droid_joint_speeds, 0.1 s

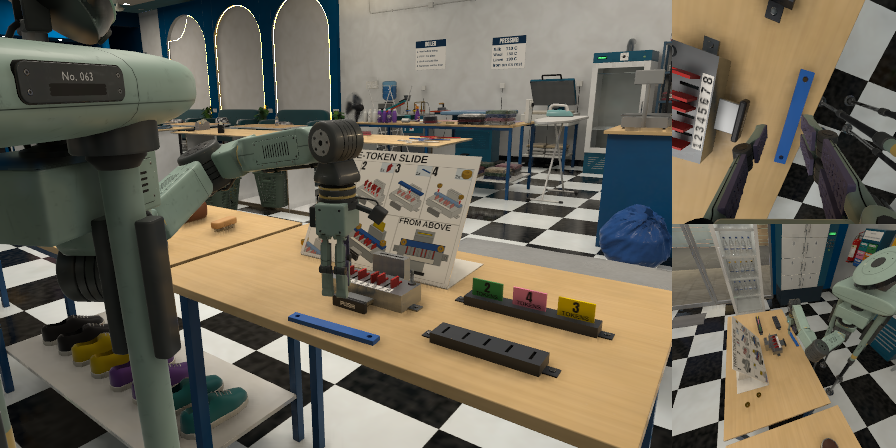R joints -8 103 69 125 67 99 -25, 425 -303 90, 1 0 -100, -100 9 -1, 41. Torso joints 573. Base. Camera -380 -508 415, 94 24 -26, 24 -97 -3

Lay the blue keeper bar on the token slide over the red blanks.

[-0.02, -0.16, 0.18, 0.26, 0.22, -0.16, 0.52, 0.65, -0.003, 0.000, 0.000, 0.00]
